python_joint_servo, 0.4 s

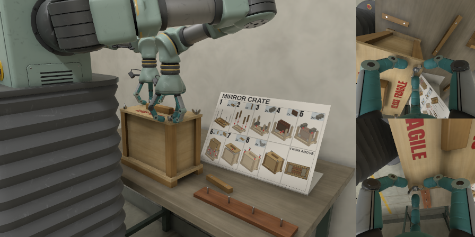R joints 101 35 -112 132 -119 86 -68, 362 -138 1025, 0 0 -100, 75 -66 0, 37, tips 0 -26 133, 23 13 133, -23 13 133. L joints 89 29 -95 102 -124 101 89, 490 109 1026, 0 0 -100, 68 73 0, 37, tips 0 27 133, 23 -13 133, -23 -14 133. Torso joints 477. Base. Camera -227 -738 1261, 70 67 -26, 69 -72 -1
right.servo_j([1.757, 0.612, -1.956, 2.298, -2.083, 1.504, -1.192])
right.gripper.move(0.037)
right.move_thumb(0.000, -0.026, 0.133)
right.move_index(0.023, 0.013, 0.133)
right.move_middle(-0.023, 0.013, 0.133)
left.servo_j([1.552, 0.501, -1.666, 1.772, -2.157, 1.768, 1.551])
left.gripper.move(0.037)
left.move_thumb(0.000, 0.027, 0.133)
left.move_index(0.023, -0.013, 0.133)
left.move_middle(-0.023, -0.014, 0.133)
torso.move(0.477)
base.move(0.000, 0.000, 0.000)

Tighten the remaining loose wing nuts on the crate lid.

right.servo_j([1.843, 0.578, -2.063, 2.294, -2.019, 1.380, -1.972])
right.move_thumb(0.000, -0.027, 0.133)
left.servo_j([1.452, 0.502, -1.521, 1.767, -2.300, 1.922, 2.463])
left.move_middle(-0.023, -0.013, 0.133)
